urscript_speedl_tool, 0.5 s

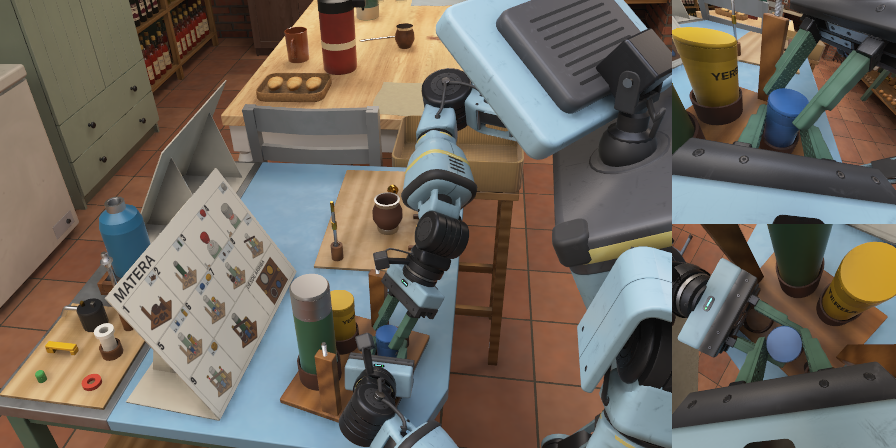R 32 818 828, -48 84 -24, -46 0 89, 44. L 32 848 827, 22 26 94, 97 1 -23, 43. Base. Camera 909, -4 57 82, 100 8 0

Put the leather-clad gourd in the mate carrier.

speedl(in_tool([0.003, 0.000, -0.005, 0.00, -0.01, 0.00]), a=5) # right
rq_move(124) # right
speedl(in_tool([0.002, 0.000, -0.001, 0.01, 0.00, 0.00]), a=5) # left
rq_move(123) # left
set_base([0.000, 0.000, 0.000])
